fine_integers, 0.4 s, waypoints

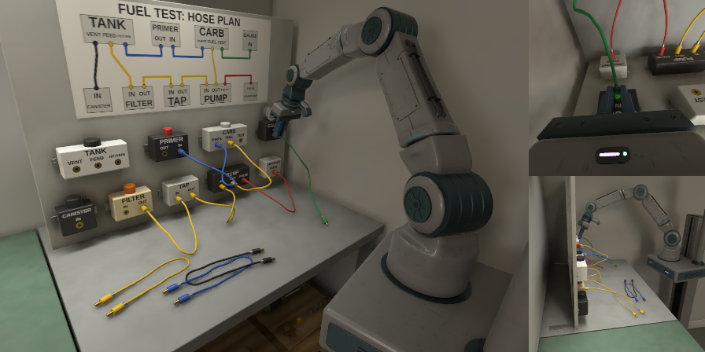R 653 -295 233, 37 -7 -93, 17 99 0, 12. Camera 2 610 509, 57 -73 -37, -78 -63 4
65288,-29517,23272,2372,27454,-502,1213

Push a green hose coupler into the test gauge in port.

66612,-29781,23283,2382,27368,-522,32
